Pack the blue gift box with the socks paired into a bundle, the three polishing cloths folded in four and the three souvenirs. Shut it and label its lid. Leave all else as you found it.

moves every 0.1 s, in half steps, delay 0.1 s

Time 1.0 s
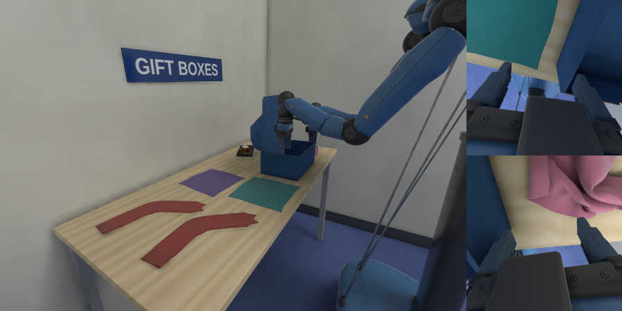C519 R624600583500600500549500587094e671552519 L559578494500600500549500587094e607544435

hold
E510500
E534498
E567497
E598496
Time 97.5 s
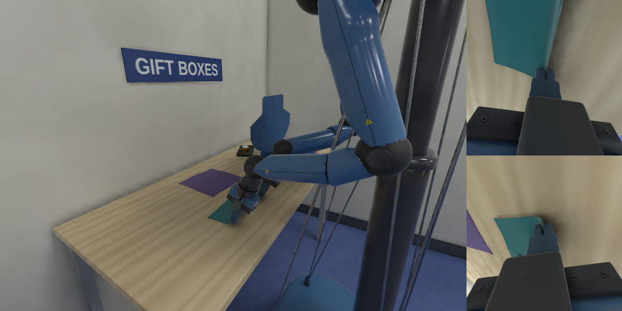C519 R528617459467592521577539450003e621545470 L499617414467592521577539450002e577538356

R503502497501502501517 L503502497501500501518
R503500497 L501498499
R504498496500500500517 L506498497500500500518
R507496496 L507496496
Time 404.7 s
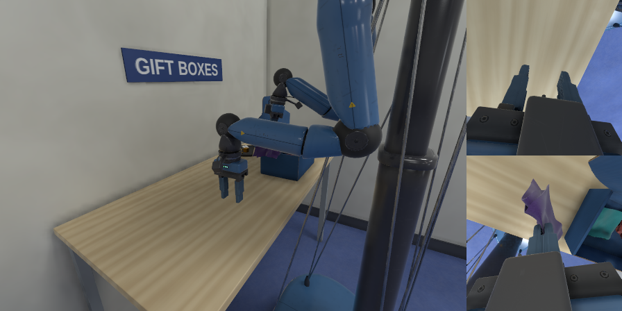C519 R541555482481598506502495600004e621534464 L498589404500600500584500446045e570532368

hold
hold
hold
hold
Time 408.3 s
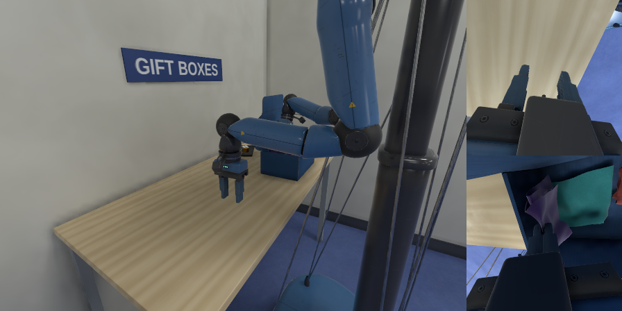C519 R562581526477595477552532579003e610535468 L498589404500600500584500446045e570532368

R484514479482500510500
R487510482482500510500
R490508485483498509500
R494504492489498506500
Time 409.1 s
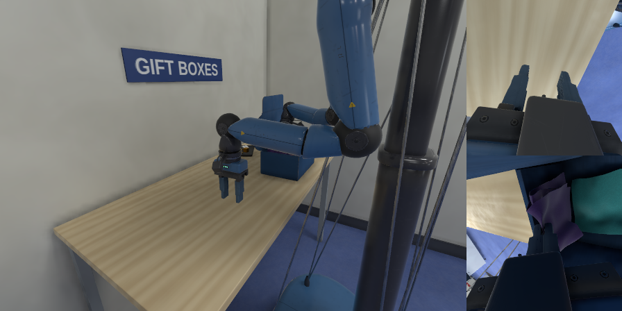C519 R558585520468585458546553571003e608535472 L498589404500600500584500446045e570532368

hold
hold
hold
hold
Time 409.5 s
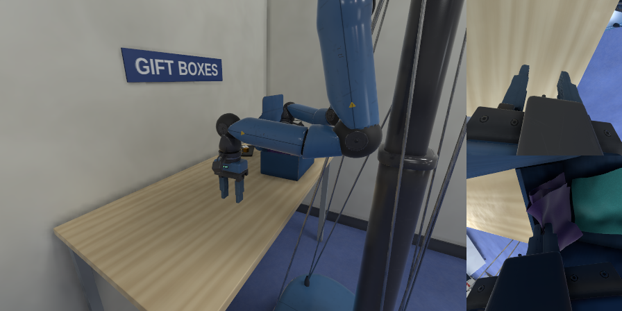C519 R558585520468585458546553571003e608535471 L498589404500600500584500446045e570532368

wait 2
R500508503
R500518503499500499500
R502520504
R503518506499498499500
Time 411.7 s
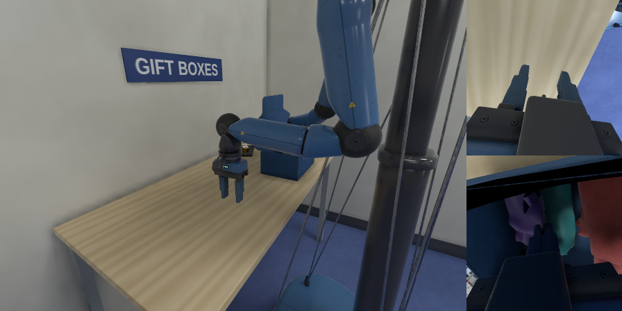C519 R572609542470585456547553570003e604530495 L498589404500600500584500446045e570532368

R503512506
hold
hold
hold
hold
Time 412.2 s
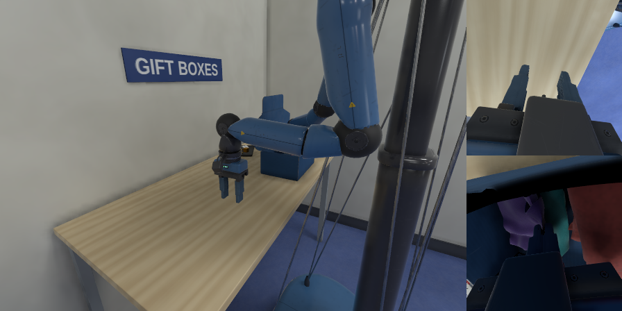C519 R572611543470585456547553571003e604529497 L498589404500600500584500446045e570532368

R501498501500500500510
R501498501500500500514
R501498501501500499500
R503500503503500497500
R504498507508500494500
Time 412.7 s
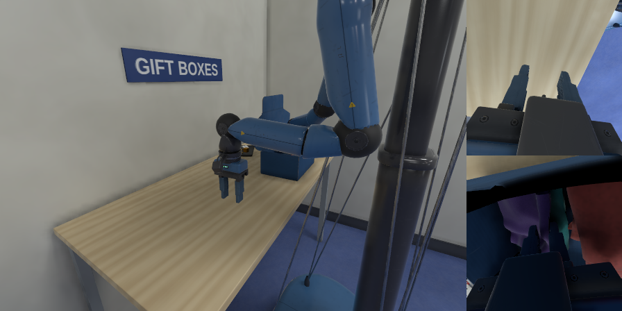C519 R572611544471585457547552571017e604529497 L498589404500600500584500446045e570532368

R507494513514500491500
R513492518517500488500
R515492522518500490500
R515490522520500488500
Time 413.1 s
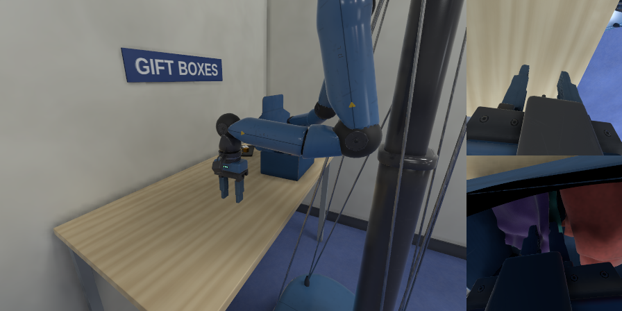C519 R574610546476590465551543575017e604531494 L498589404500600500584500446045e570532368

R513488521518500487500
R513488518518500487500
R513482515520500488506
R512468508518500492500
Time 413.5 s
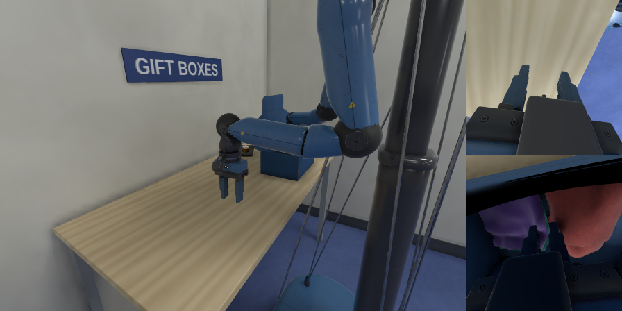C519 R577608551485596478554527580017e605532489 L498589404500600500584500446045e570532368

R510454504515500495512
R510436501514500497500
R513422501516500498505
R513416501514502500500
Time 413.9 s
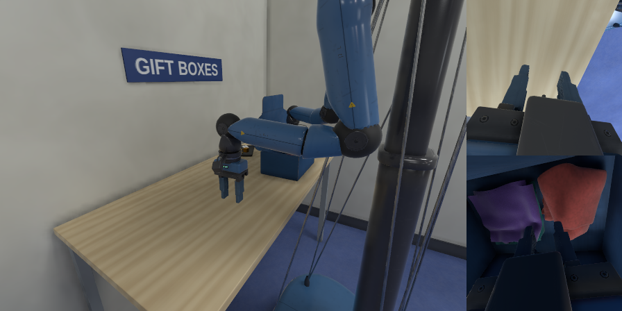C519 R580598552490599490555514583029e607534481 L498589404500600500584500446045e570532368

R513418498513502498506
R511428500514500497500
R508444500513500498500
R504470498508500500500
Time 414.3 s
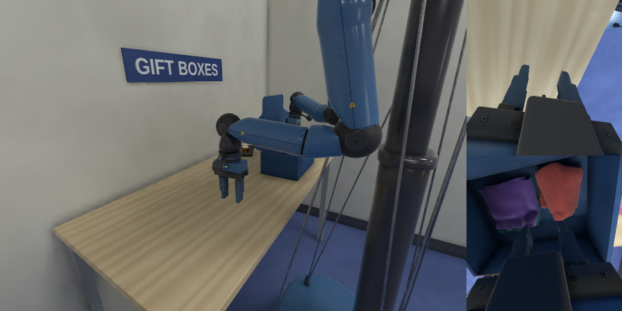C519 R582582552491600501556505583040e608534475 L498589404500600500584500446045e570532368

R501490501
hold
hold
R512500511501486499500
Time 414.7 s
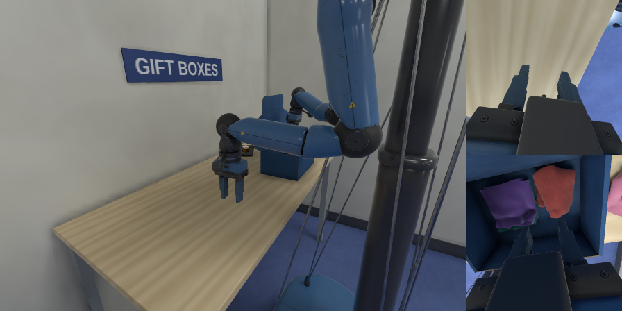C519 R583576552491599506556500583040e609535473 L498589404500600500584500446045e570532368

R522500524504472496500
R528500529503466494500
R529500530503466494500
R531500535504466496500
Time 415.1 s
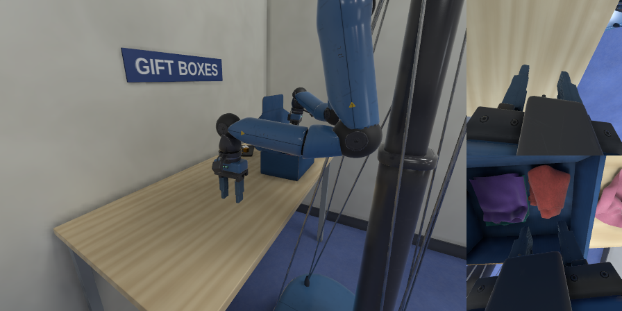C519 R587576556493600506540497591040e608534477 L498589404500600500584500446045e570532368

R532500536504466496497
R535498536504468496500
R535498536506468494500
R532500536506466494497
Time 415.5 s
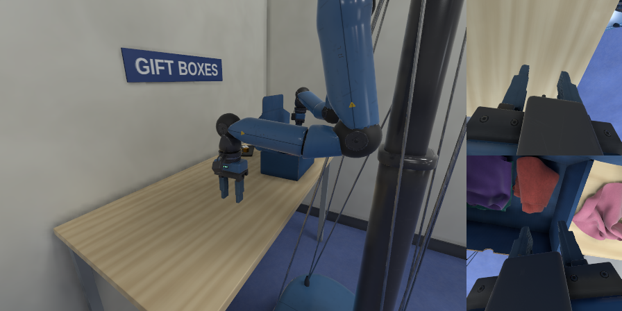C519 R594576564494600507516494599040e608533482 L498589404500600500584500446045e570532368

R529500536504466496500
R528500535503466494500
R526500533503468494500
R523502531503468494500
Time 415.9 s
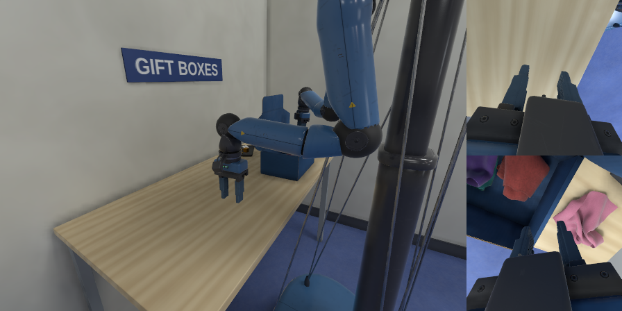C519 R601576572496600509489491599037e609532489 L498589404500600500584500446045e570532368

R521506528500466494500
R521514528498464496500
R521520528498466496500
R521526528500466494500
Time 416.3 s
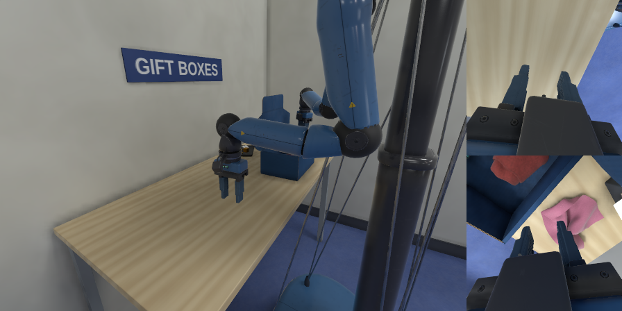C519 R606578579497600508463492593037e610530495 L498589404500600500584500446045e570532368

R519530529500466494500
R519530526500466494500
R518530525500466494500
R516530521497466494500
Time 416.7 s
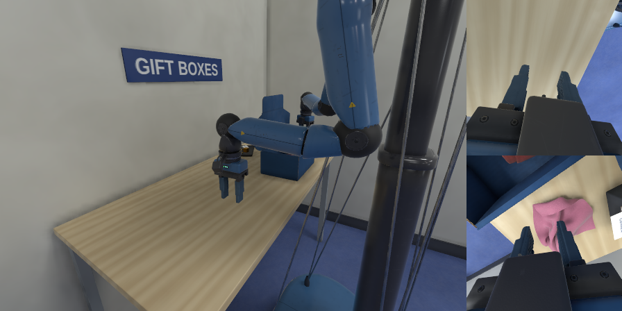C519 R610584584499600506443494582037e611528501 L498589404500600500584500446045e570532368

R515526519497466494500
R513522518500466494500
R509516514500468494500
R504508507500480497500
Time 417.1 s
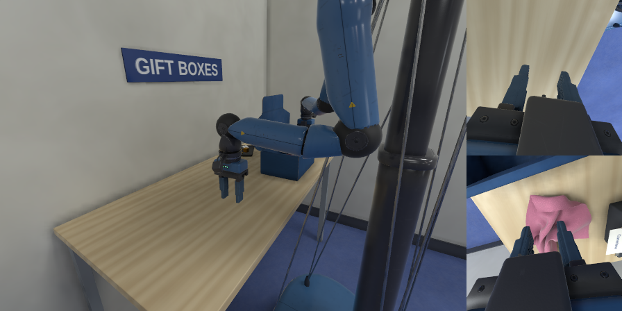C519 R614591589502600504421499562037e611525507 L498589404500600500584500446045e570532368

hold
hold
hold
R500500500
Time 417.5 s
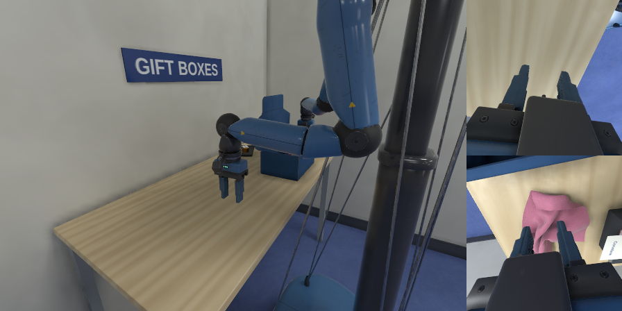C519 R614592590503600505416500554037e611525508 L498589404500600500584500446045e570532368

R500510500e501510501 L500510500e500510500
R500526500e500526500 L500526500e500526500
R500540500e500538500 L500538500e500538500
R500542500e500540500 L500542500e500542500
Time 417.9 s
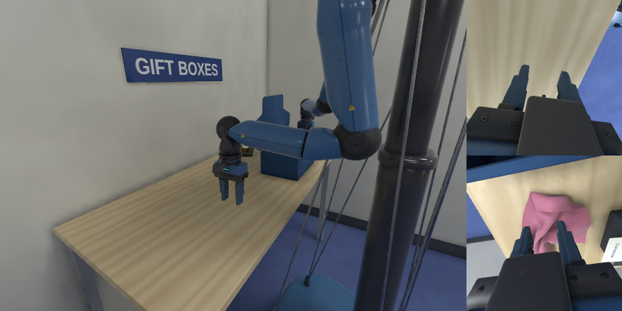C519 R614595590503600505416500555037e611527508 L498592404500600500584500446045e570534368

R500536500e500540500 L500538500e500542500
R500524500e500530500 L500526500e500530500
hold
hold
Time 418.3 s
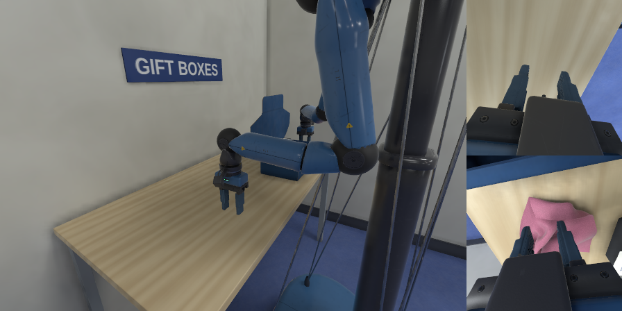C519 R614603590503600505416500555037e611536508 L498600404500600500584500446045e570543368

hold
hold
R499514499
R497528497500500503497
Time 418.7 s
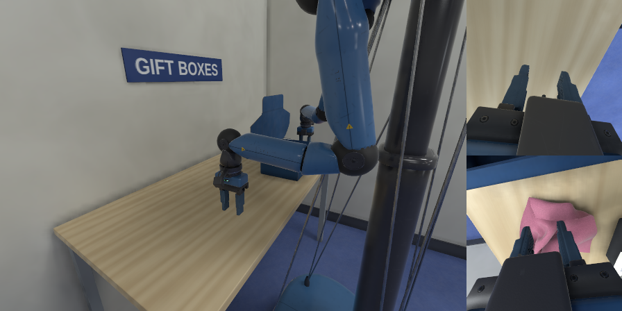C519 R614603590503600505416500555037e611536508 L498600404500600500584500446045e570543368

R496536496
R496536496500500503500
R496534496500500506500
R497532497
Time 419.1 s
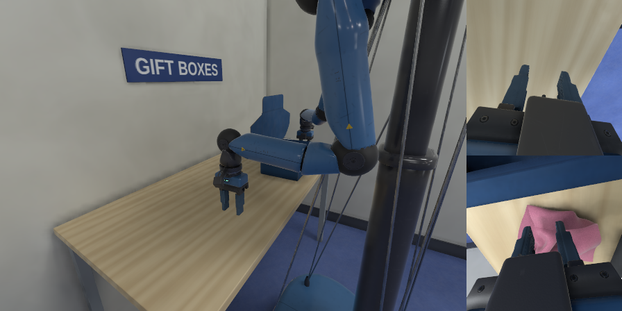C519 R613609590501600504416499555034e611535509 L498600404500600500584500446045e570543368

R499528499
R500524500
R500520500
R500516500
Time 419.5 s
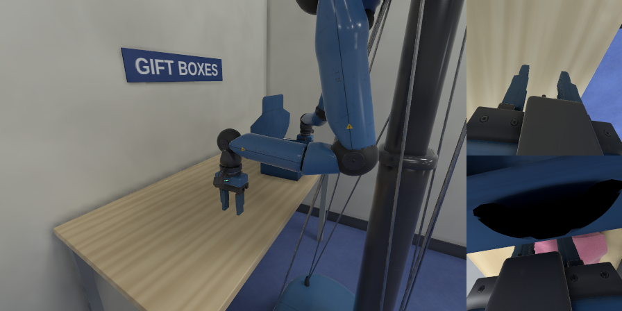C519 R613617589499600504416497555034e612535510 L498600404500600500584500446045e570543368

R500512500500500500497
R500510500500500500496
R500506500500500500508
hold
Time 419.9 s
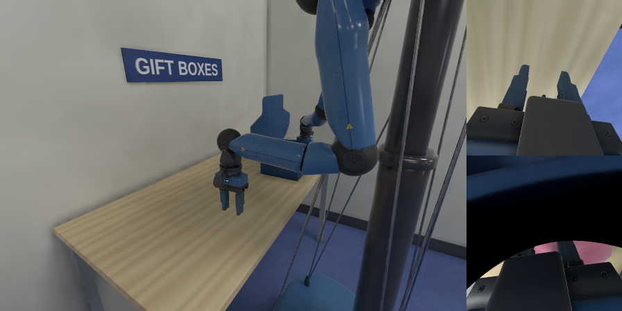C519 R613619589499600504416497555034e612534512 L498600404500600500584500446045e570543368

hold
R500506500501500501495
hold
hold
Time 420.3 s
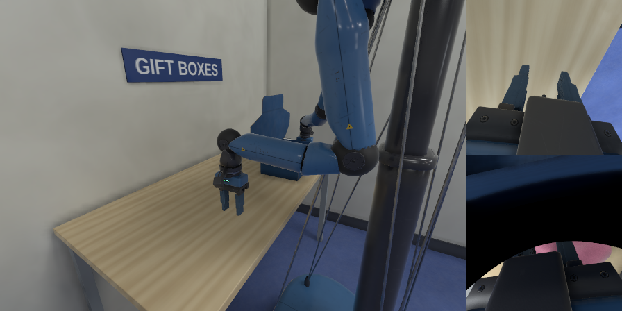C519 R613619589499600505416497555032e612534512 L498600404500600500584500446045e570543368

R501506499500500500492
hold
hold
R500506500500498500493
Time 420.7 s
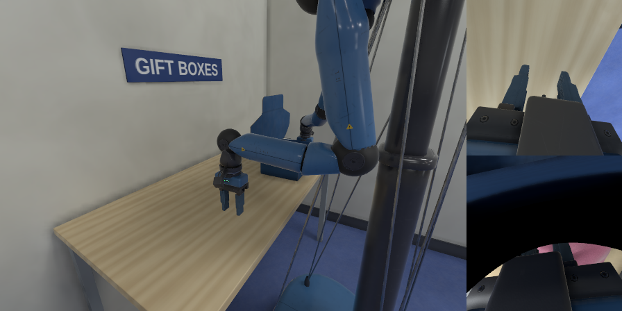C519 R613619589499600505416497555025e612534512 L498600403500600500584500446045e570543368

hold
hold
hold
R500504500500500500493
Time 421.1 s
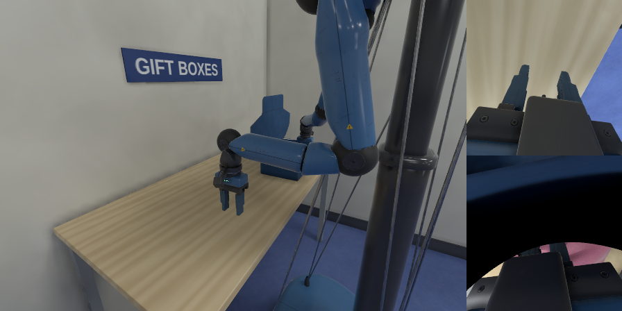C519 R613619589499600505416497554018e612534512 L498600403500600501584500446045e570543368

hold
hold
R499504499
R499504499501500501494
R499504499500500500494
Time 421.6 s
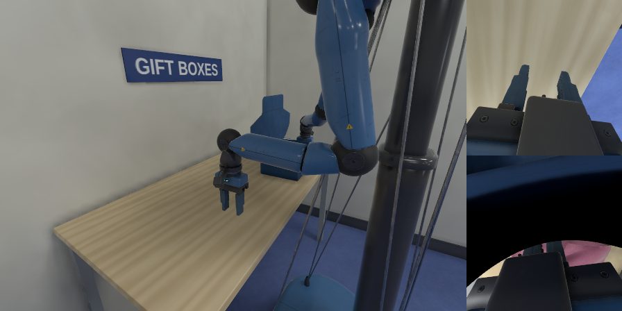C519 R613619589499600504416497554011e612534512 L498600404500600500584500446045e570543368

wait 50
R501502499
hold
hold
R503482500503500500500
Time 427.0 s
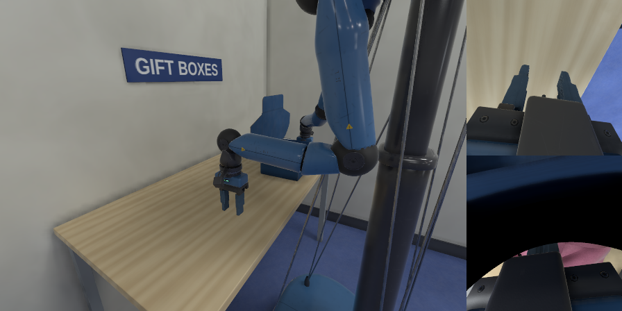C519 R613619589499600505416497554002e612534511 L498600404500600500584500446045e570543368

R507462504507500498500
R510450507508500500500
R510444507508500500500
R511440505508500500500
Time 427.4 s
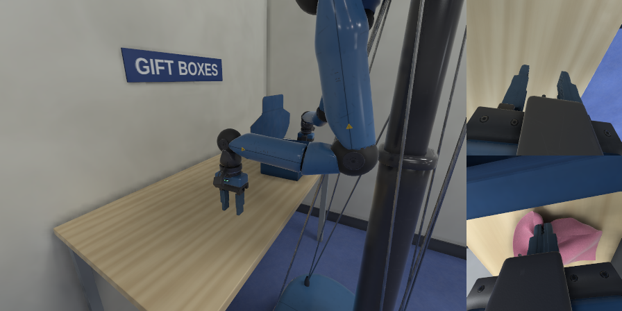C519 R614611590499600509416494554002e612536507 L498600404500600500584500446045e570543368

R510438507507502498500
R509436505507502498500
R509434505510500498500
R509432505513500498500
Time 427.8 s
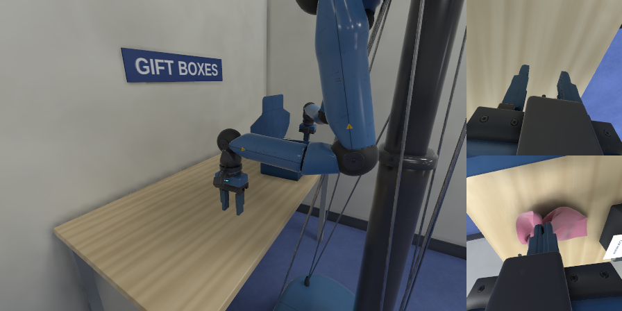C519 R617597592501599516416492554002e612538503 L498600404500600500584500446045e570543368

R507428507518500498500
R509424505521500498500
R509422505520500497500
R509418505518500498500
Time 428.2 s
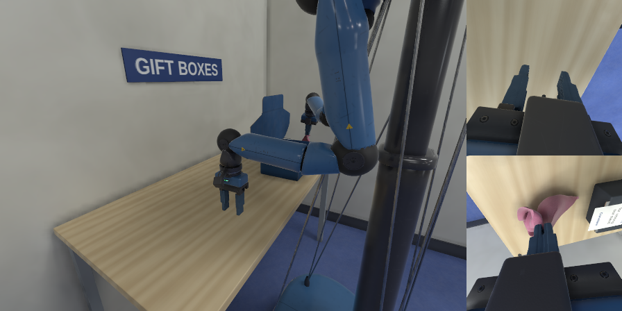C519 R619580593502595530416486552002e612540498 L498600404500600500584500446045e570543368

R509416505520500500500
R507414507521500498500
R506414506521500498500
R506412506521500498500
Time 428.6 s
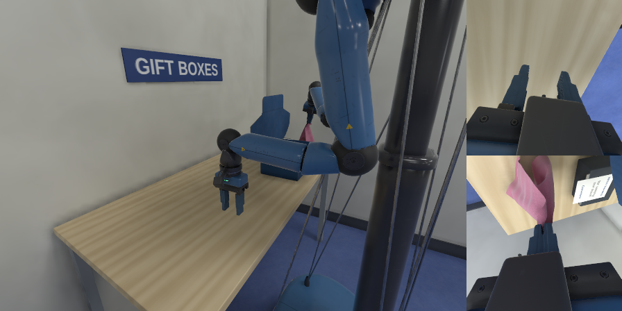C519 R620564594504590543416480550002e613541495 L498600404500600500584500446045e570543368

R507410504521500498500
R504408504518500498500
R503410506518500498500
R503410506521500498500
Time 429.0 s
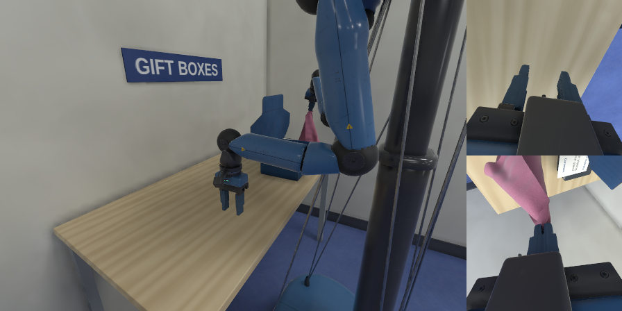C519 R621541595505582558415473546002e613541496 L498600404500600500584500446045e570543368

R503418506521500498500
R501450501
R500482500503500500500
hold
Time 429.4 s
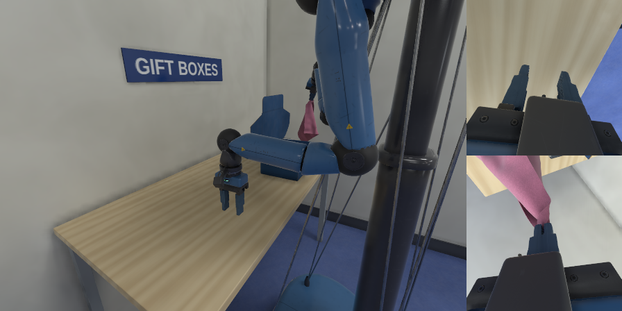C519 R622527596506575566415469543002e613539500 L498600404500600500584500446045e570543368

hold
hold
hold
hold
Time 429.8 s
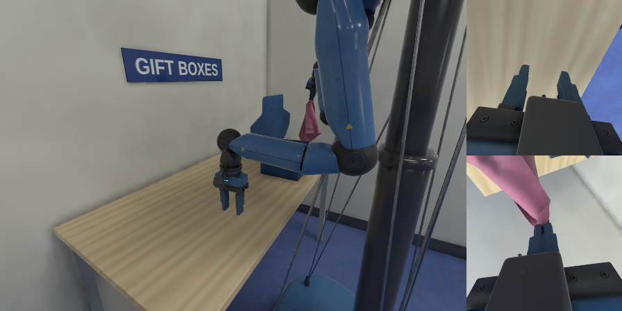C519 R622527596506575566415469543002e613539500 L498600404500600500584500446045e570543368

hold
hold
hold
hold
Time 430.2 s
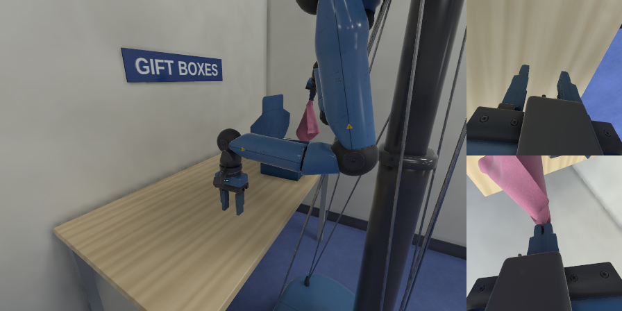C519 R622527596506575566415469542002e613539500 L498600404500600500584500446045e570543368

hold
hold
hold
hold
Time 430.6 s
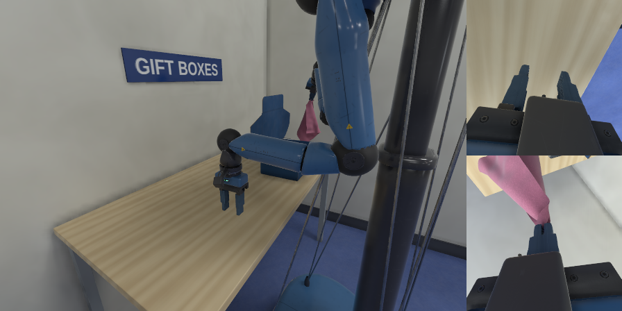C519 R622528596506575566415469543002e613539500 L498600404500600500584500446045e570543368

hold
hold
hold
hold
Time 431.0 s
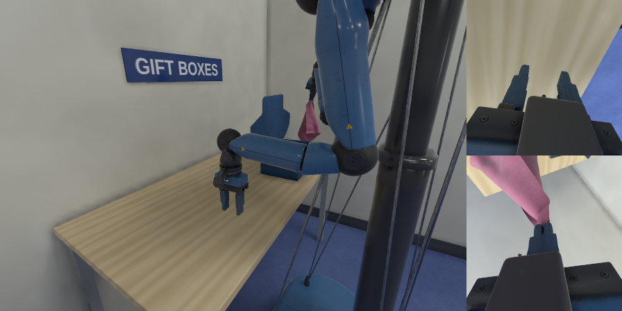C519 R622527596506575566415469543002e613539500 L498600404500600500584500446045e570543368

hold
hold
hold
hold
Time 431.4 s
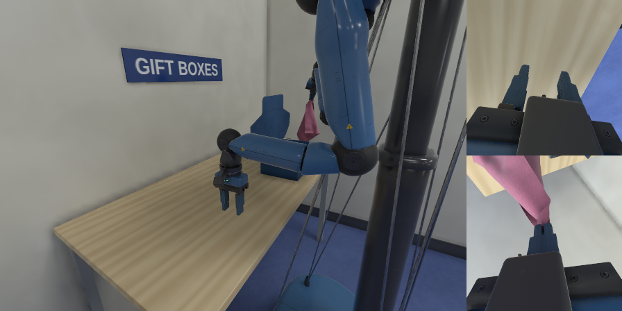C519 R622527596506575566415469543002e613539500 L498600404500600500584500446045e570543368

hold
hold
hold
hold
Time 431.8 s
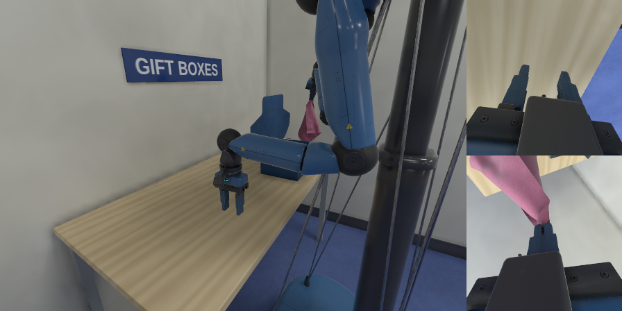C519 R622527596506575566415469543002e613539500 L498600404500600500584500446045e570543368

hold
hold
hold
hold
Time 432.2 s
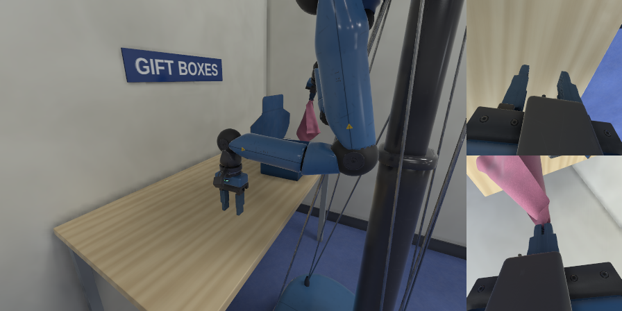C519 R622527596506575566415469543002e613539500 L498600404500600500584500446045e570543368

hold
hold
hold
hold
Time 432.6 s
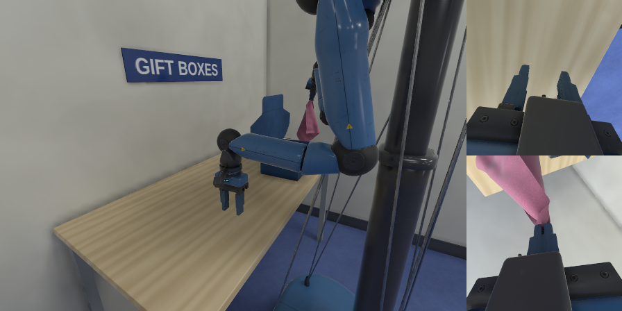C519 R622527596506575566415469543002e613539500 L498600404500600500584500446045e570543368

hold
hold
hold
hold
